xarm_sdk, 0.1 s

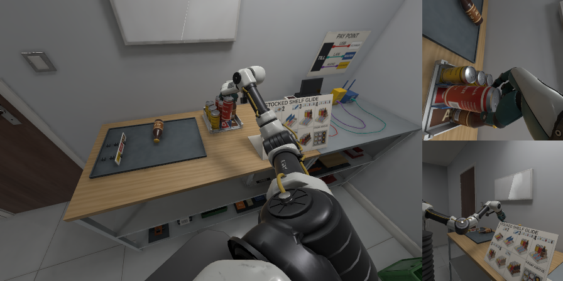R 556 -600 215, 31 -43 -85, 83 56 2, 34, tips 16 13 124, 17 79 126, 6 45 63, -10 43 56, -22 42 51. Base. Head -40 43. Camera 70 -60 602, 54 -47 -70, -64 -77 2
arm.set_servo_cartesian([555.8, -600.4, 215.0, 178.9, 32.2, 123.7])
arm.set_gripper_position(301)
arm.move_thumb(15.7, 12.6, 124.4)
arm.move_index(16.6, 78.6, 125.5)
arm.move_middle(6.4, 44.8, 63.1)
arm.move_ring(-9.9, 42.9, 56.1)
arm.move_little(-22.0, 41.7, 50.8)
base.move(0.0, 0.0, 0.0)
head.move(-40.0, 42.9)

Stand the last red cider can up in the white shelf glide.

arm.set_servo_cartesian([560.1, -604.1, 206.5, 178.9, 32.2, 123.7])
arm.set_gripper_position(172)
arm.move_thumb(17.4, 43.4, 117.4)
arm.move_index(17.9, 49.4, 117.4)
arm.move_ring(-10.1, 42.7, 56.0)
arm.move_little(-21.5, 41.7, 51.1)
base.move(0.0, 0.1, 0.0)
head.move(-39.9, 42.9)
